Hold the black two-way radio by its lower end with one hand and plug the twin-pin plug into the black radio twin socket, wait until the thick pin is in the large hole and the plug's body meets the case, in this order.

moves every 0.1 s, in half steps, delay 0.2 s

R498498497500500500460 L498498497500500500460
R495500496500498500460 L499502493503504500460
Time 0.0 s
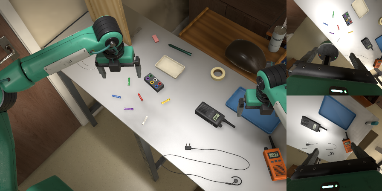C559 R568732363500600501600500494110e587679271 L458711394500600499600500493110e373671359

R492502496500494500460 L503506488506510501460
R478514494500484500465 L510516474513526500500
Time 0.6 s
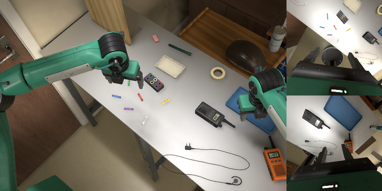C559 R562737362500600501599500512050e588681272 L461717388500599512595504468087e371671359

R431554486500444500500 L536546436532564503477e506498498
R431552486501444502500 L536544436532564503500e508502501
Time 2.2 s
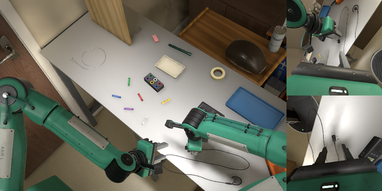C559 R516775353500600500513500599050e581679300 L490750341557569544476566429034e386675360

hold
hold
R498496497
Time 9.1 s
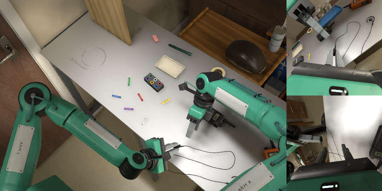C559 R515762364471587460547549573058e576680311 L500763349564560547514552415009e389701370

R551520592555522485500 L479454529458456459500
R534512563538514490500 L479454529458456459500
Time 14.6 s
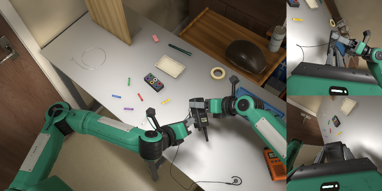C559 R520753387426555539567565537055e596709280 L514746366561553559573434485009e398737370

L499502498
R498498497 L498510501
L500518503
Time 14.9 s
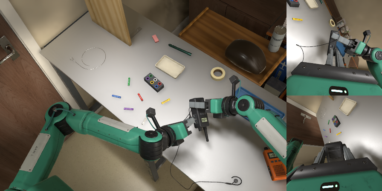C559 R520753387426555539567565537055e596709280 L514746366561553559573434485009e398737370

L502520503502500499500
L501512502
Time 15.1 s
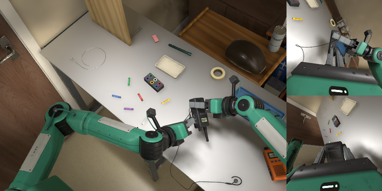C559 R520753387426555539567565537055e596709280 L514748366561553559573434485009e398737370

hold
hold
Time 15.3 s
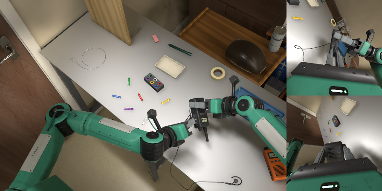C559 R520753387426555539567565537055e596709280 L515750367561553559573433484009e398739369

hold
L499498498
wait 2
L496498498
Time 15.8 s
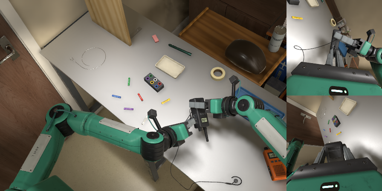C559 R520753387426555539567565537055e596709280 L515750367561553559573433484009e398739369

hold
hold
hold
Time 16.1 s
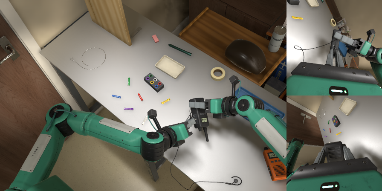C559 R520753387426555539567565537055e596709280 L515750367561553559573433484009e398739369

L499500498
hold
L502502499
R498496497498500501500 L503504500
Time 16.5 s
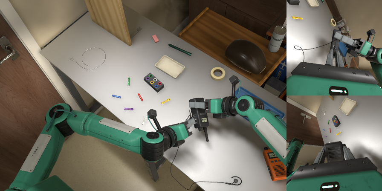C559 R520753387426555539567565537055e596709280 L515750367561553559573433484009e398739369

L504504502
L504504502
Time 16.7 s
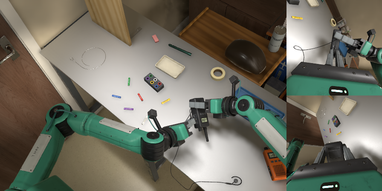C559 R520753387426555539567565537055e596709280 L515751367561553559573433484009e398739369

L503504500
L500502500
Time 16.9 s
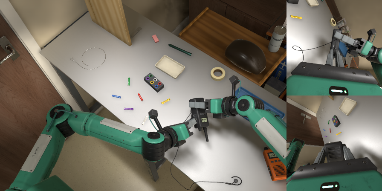C559 R520753387426554539567565536055e596709280 L516751367561553559573433484009e398740369

hold
hold
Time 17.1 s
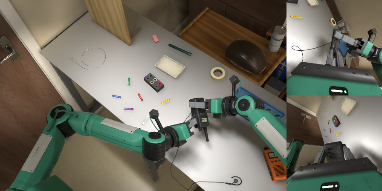C559 R520753387426555539567565537055e596709280 L516752367561553559573433484009e398740369

R496494495 L503502500
L506506501
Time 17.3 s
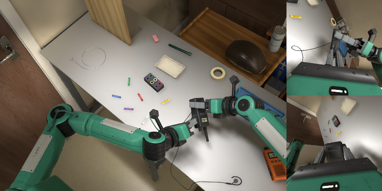C559 R520753387426555539567565537055e596709280 L516752367561553559573433484009e398740369

R495494496497502502500 L507506502503500500500
L505508504
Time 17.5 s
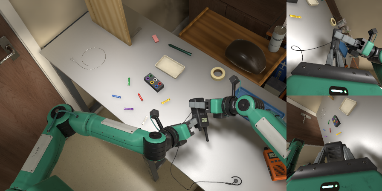C559 R520753387426555539567565537055e596709280 L517752367561553559573433484009e399740369

R491492495494502502500 L505508504
R491492495492504503500 L505508504
